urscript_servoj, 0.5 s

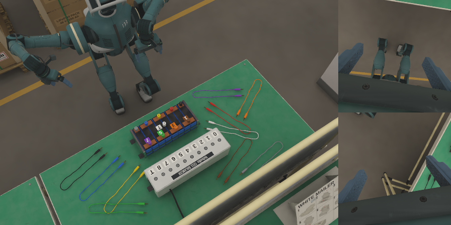R joints 19 111 7 104 -47 97 -116, 328 -387 262, 11 31 -94, 67 67 30, 110. L joints 148 10 -126 66 -31 100 -138, 445 75 354, 0 0 -100, 0 -100 0, 110. Torso joints 263. Base. Camera 1402 -224 1617, -43 17 -88, 44 90 -4
servoj([0.3236, 1.9356, 0.1260, 1.8236, -0.8190, 1.6973, -2.0171]) # right
rq_move(0) # right
servoj([2.5885, 0.1659, -2.1931, 1.1453, -0.5416, 1.7427, -2.4050]) # left
rq_move(0) # left
set_torso([0.263])
set_base([0.000, 0.000, 0.0000])

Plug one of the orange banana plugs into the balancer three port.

servoj([0.7259, 1.6990, -0.2691, 1.8458, -0.7997, 1.6877, -1.6165]) # right
